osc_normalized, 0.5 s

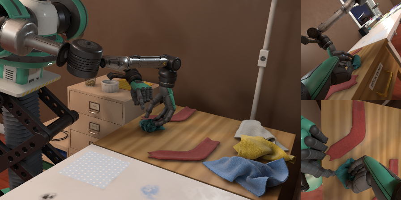R 503 37 222, -53 -42 -74, 60 44 -67, 21, tips 15 29 124, 21 65 125, 4 65 125, -13 65 122, -27 67 110. L 437 127 213, 30 -40 -86, -52 69 -50, 0, tips 33 -78 94, 29 -110 122, 6 -41 64, -10 -37 59, -22 -37 55. Base. Camera 748 -1022 670, -22 92 -33, 97 25 7

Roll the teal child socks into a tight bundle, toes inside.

[-0.046, -0.034, -0.013, 0.193, -0.257, 0.003, 0.23, -0.001, -0.036, 0.000, 0.000, 0.035, 0.000, -0.001, 0.037, 0.000, 0.000, 0.039, 0.000, 0.000, 0.040, 0.000, 0.000, 0.000, 0.000, 0.000, 0.000, 0.000, 1.00, 0.000, 0.000, 0.000, 0.000, 0.000, 0.000, 0.000, 0.000, 0.000, 0.000, 0.000, 0.000, 0.000, 0.000, 0.000, 0.000, 0.000, 0.000]
